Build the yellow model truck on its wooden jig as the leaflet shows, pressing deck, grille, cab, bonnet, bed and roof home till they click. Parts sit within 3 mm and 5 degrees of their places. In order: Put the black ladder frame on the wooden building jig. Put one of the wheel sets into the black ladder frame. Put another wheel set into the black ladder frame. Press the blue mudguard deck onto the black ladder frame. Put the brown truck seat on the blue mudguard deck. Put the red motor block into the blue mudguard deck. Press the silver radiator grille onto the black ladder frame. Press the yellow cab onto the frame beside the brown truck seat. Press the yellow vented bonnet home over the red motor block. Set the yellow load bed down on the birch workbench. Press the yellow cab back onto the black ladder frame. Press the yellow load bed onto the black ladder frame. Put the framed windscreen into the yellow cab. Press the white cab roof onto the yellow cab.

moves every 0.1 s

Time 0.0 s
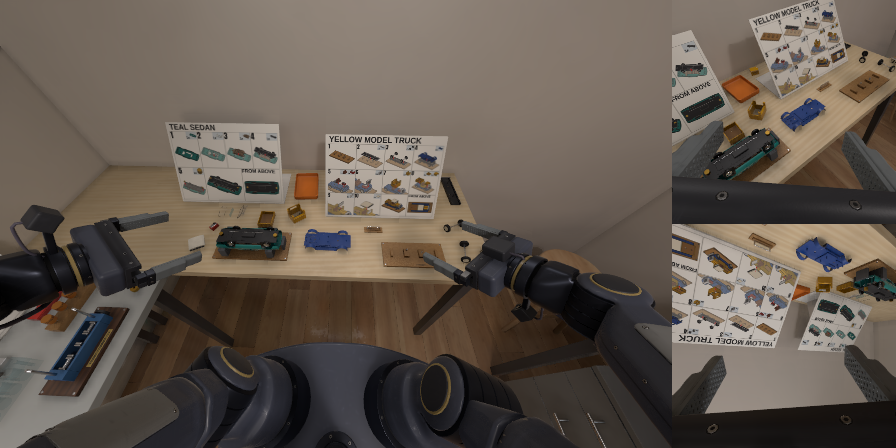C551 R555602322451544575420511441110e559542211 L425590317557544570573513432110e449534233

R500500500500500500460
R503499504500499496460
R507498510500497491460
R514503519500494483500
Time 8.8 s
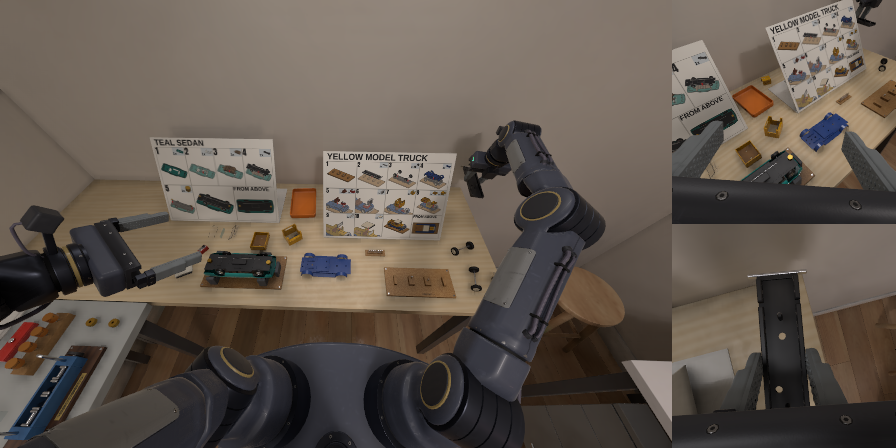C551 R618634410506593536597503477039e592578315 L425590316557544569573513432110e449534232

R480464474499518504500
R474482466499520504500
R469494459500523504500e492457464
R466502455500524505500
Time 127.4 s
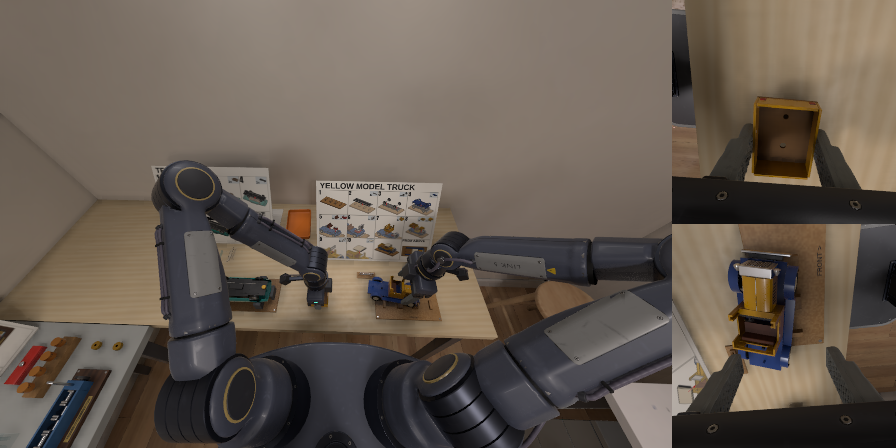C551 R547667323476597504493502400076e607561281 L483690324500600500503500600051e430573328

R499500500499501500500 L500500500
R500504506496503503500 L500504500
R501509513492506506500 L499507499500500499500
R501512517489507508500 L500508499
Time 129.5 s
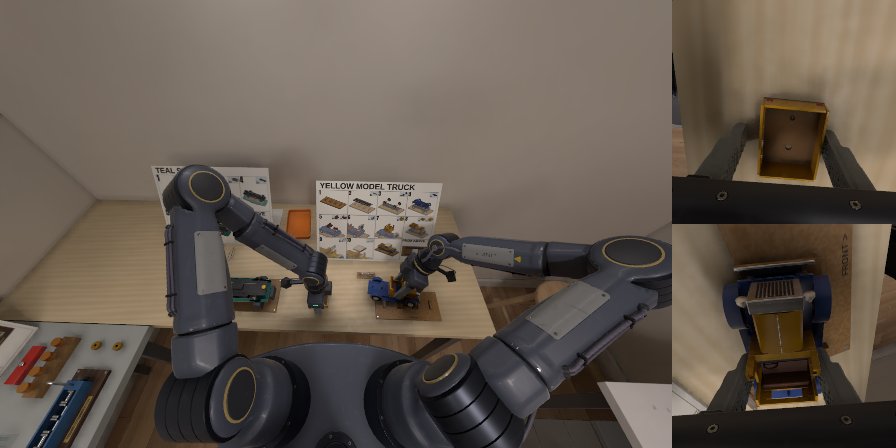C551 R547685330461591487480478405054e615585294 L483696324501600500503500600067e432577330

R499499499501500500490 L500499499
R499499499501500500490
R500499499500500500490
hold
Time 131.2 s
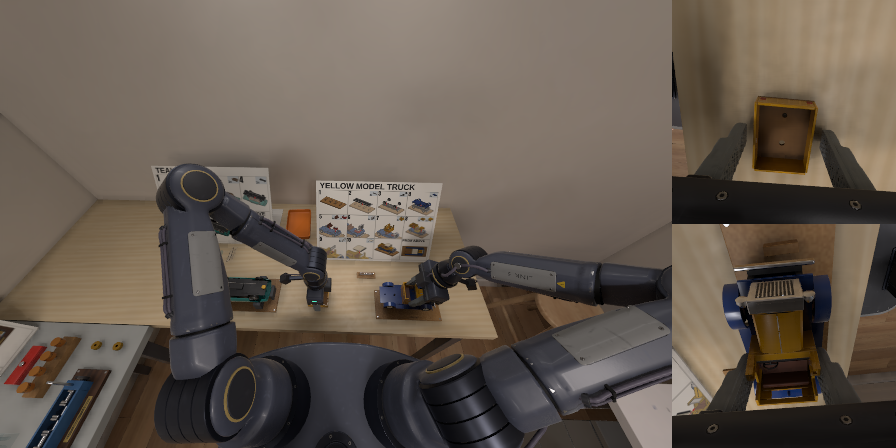C551 R556678322463593502494500400053e618574276 L483693326500600500504500600067e430576329

R509501490
R502500496500499500500
hold
hold
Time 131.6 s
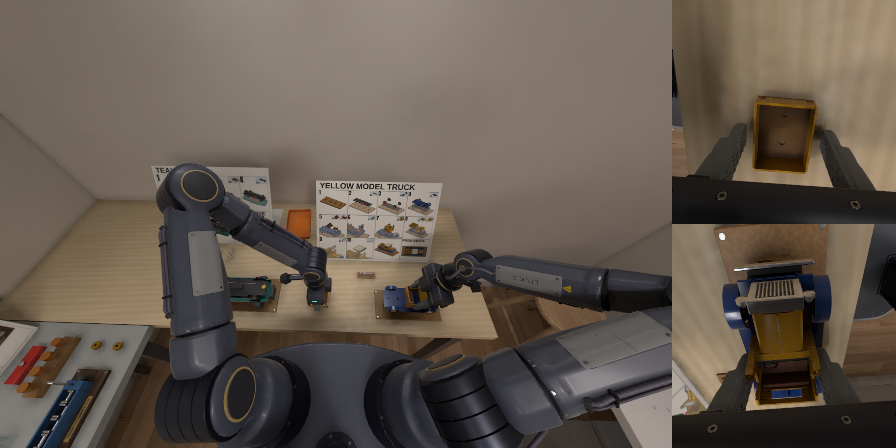C551 R558678320463593501496500400053e619574274 L483693326500600500504500600067e430576329

hold
R500504499
R500509499
R499509499
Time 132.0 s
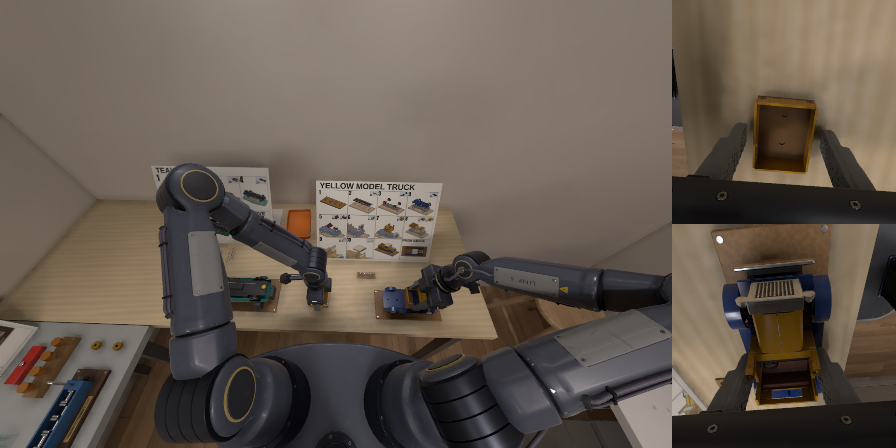C551 R558681320463593501496500400053e619576275 L483693326500600500504500600067e430576329

R499507499
R499506499
R500505499
R500504499
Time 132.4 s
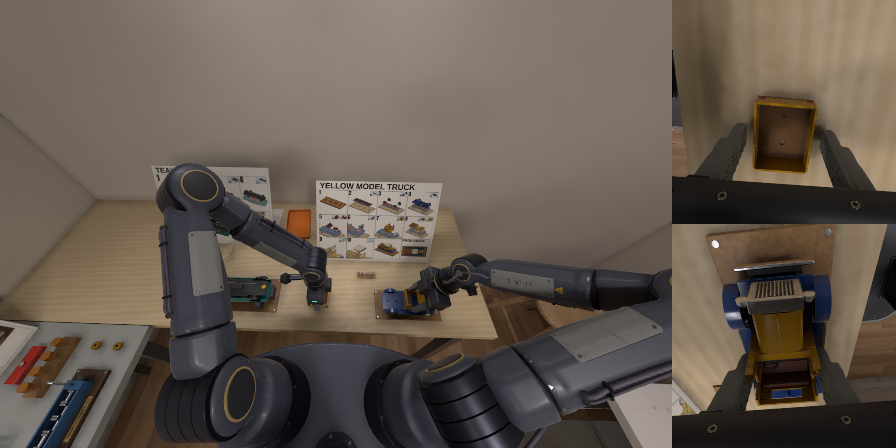C551 R558684320463593501496500400053e620578277 L483693326500600500504500600067e430576329

R499502499
hold
hold
R499500499500499499500
hold
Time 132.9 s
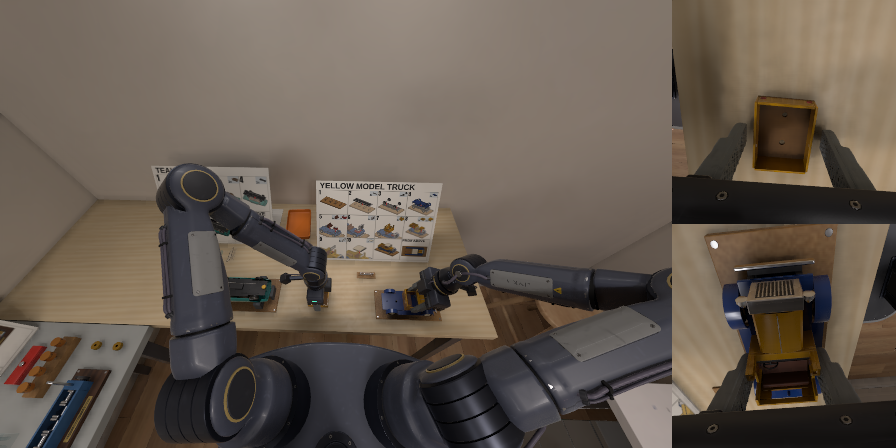C551 R558685320463593501496500400053e620578277 L483693326500600500504500600067e430576329

R500500499500500499519 L499500499500500500460
L499500499500500500460
R500499499 L500500499500500500460
L500499499
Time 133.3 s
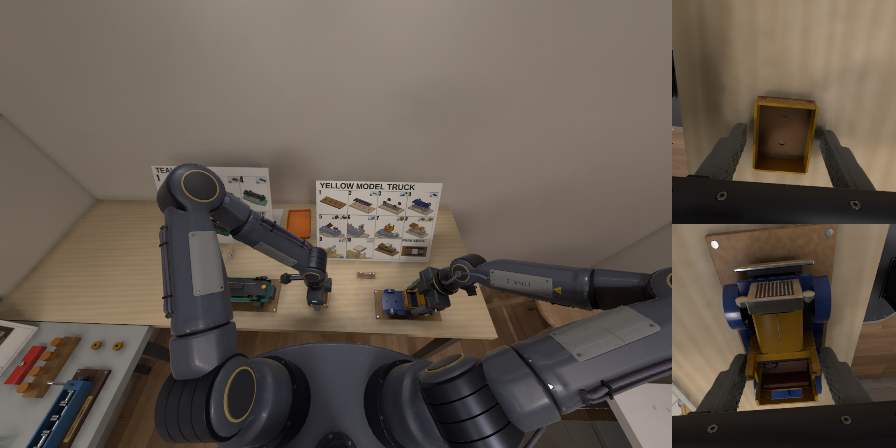C551 R558685320463593501496500400072e620578277 L483693326500600499504501600065e430576329

hold
L499499499501500500460
L499500499501500500490
L499500499500500500490
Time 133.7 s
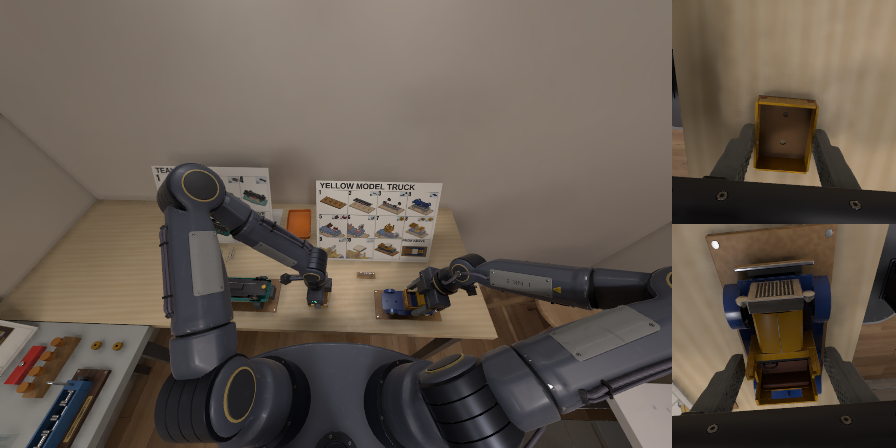C551 R558685320464593501496500400072e620578277 L483693326500600500504500600051e431576329

L499500499500500499490
hold
L499500499500500500500
hold
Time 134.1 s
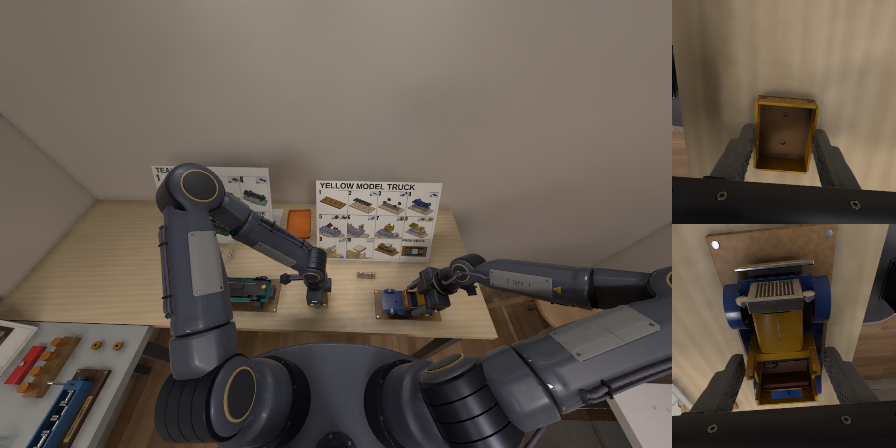C551 R558685320464593501496500400072e620578277 L483693325500600500504500600051e430576329

hold
R499488499 L500489499
R500475499 L502477499
R502461499500501499500 L514469499502500498500
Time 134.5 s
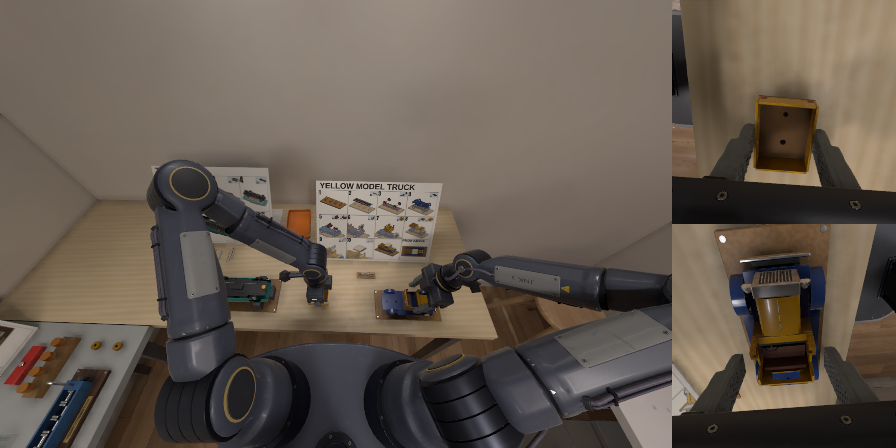C551 R558678320464593501496500400072e619574274 L484686325500600500504500600051e429572327

R506454499501503497500 L528468498504500496500
R524464500503510490500 L543473497506500495500
R542483501504518483500 L552483497506500494500e531497503
R552494502505523480500 L557490497505500495500e537504508
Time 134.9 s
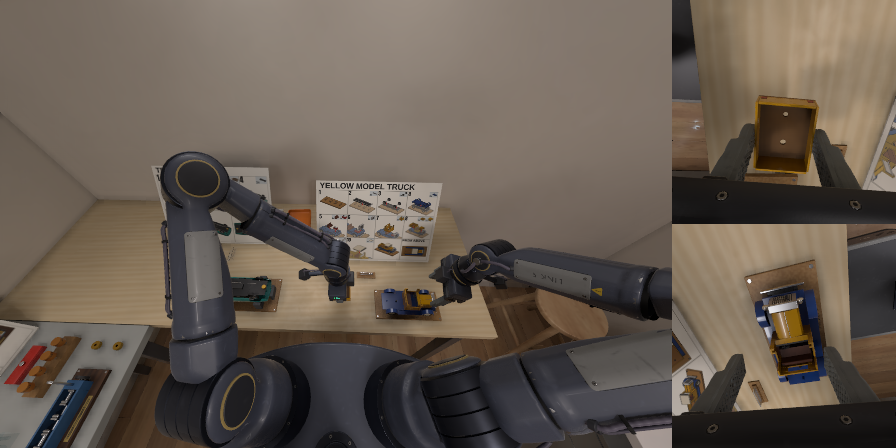C551 R571665321483598511478507403072e608557263 L503676325508599508504491600051e438567325

R554498502507524481500 L555493496503500497500
R557499501508525482500 L557495494500500500500
R555499500508524485500 L555497493497500502500
R545499500507520489500 L554499493495500504500
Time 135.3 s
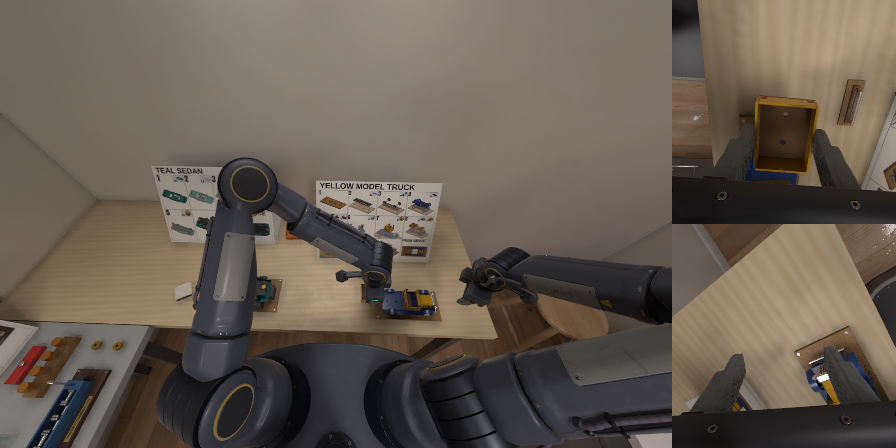C551 R595665321513597522449526418072e598547261 L528675323506600507504493600051e458571328

R531499500506514493500 L549502494494500506500e545526505
R515500500503507496500 L535506495495500505500
R504499499 L521509497497500502500
L509506498499500500500
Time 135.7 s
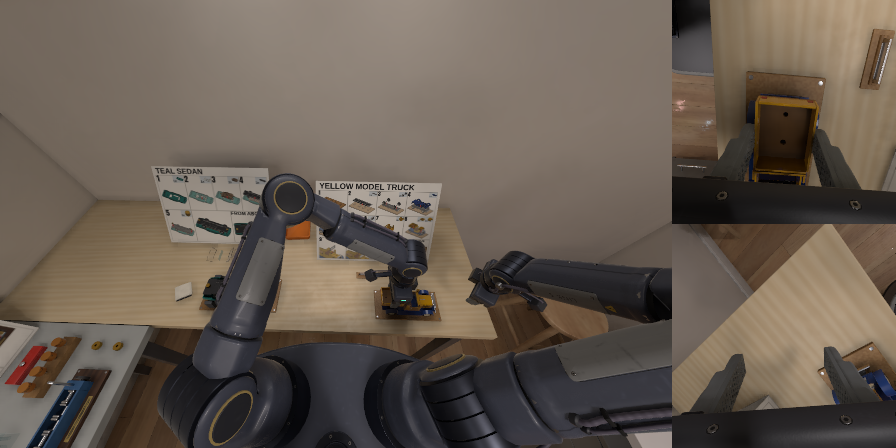C551 R601666321519595524443531424072e597546261 L542678321500600500504500600051e473581329

hold
hold
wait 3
L498499500
hold
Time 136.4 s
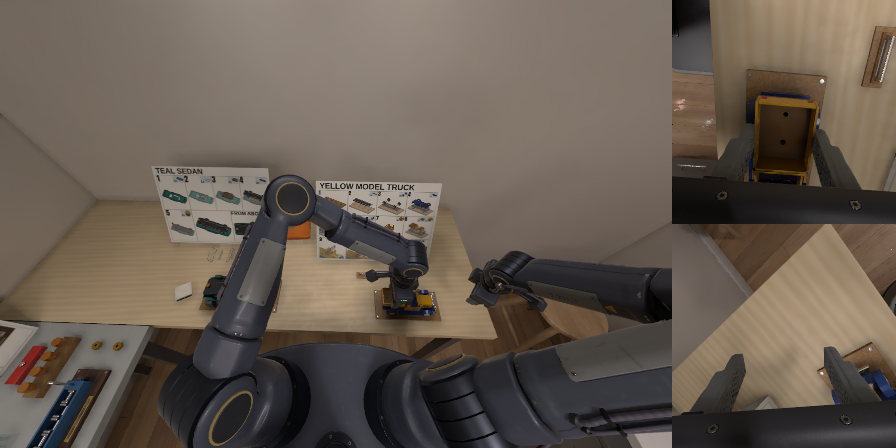C551 R601666321519595524443531424072e597546261 L542678321500600500504500600051e474581329

hold
hold
L501505498500499501500
L503510498
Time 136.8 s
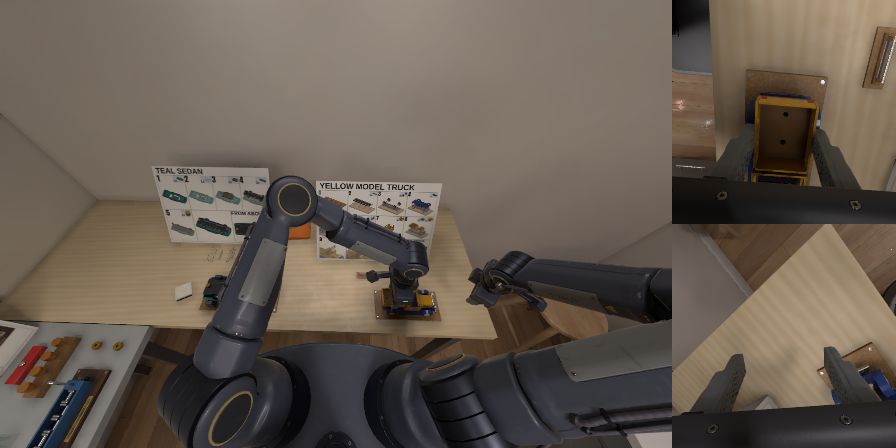C551 R601666321519595524443531424072e597546261 L542680321499600500503500600051e474582329

L503510498
L501508499
L499507499
L499507499
